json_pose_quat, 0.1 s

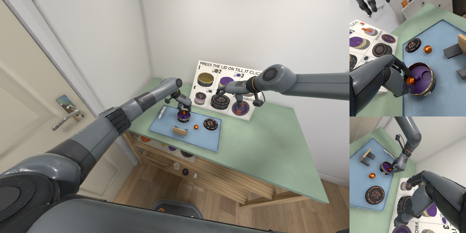R 609 -196 1007, 26 -10 -96, 51 86 5, 96, tips 17 -13 122, 29 105 124, 6 107 124, -13 40 67. L 666 20 834, 0 -1 -100, -9 100 -1, 11, tips 16 -27 124, 25 -63 125, 6 -45 64, -13 -42 57. Base. Camera 127 11 1400, 65 9 -75, 14 -99 0
{"right": {"position": [0.609, -0.196, 1.007], "rotation": [0.140, 0.266, 0.954, -0.015], "gripper": 0.096, "thumb": [0.017, -0.013, 0.122], "index": [0.029, 0.105, 0.124], "middle": [0.006, 0.107, 0.124], "ring": [-0.013, 0.040, 0.067]}, "left": {"position": [0.666, 0.020, 0.834], "rotation": [0.000, -0.043, 0.999, -0.005], "gripper": 0.011, "thumb": [0.016, -0.027, 0.124], "index": [0.025, -0.063, 0.125], "middle": [0.006, -0.045, 0.064], "ring": [-0.013, -0.042, 0.057]}, "base": [0.000, 0.000, 0.000]}

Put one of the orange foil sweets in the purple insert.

{"right": {"index": [0.029, 0.106, 0.123]}, "left": {"rotation": [0.000, -0.036, 0.999, -0.005], "gripper": 0.000, "thumb": [0.017, -0.029, 0.123], "index": [0.025, -0.062, 0.125]}}
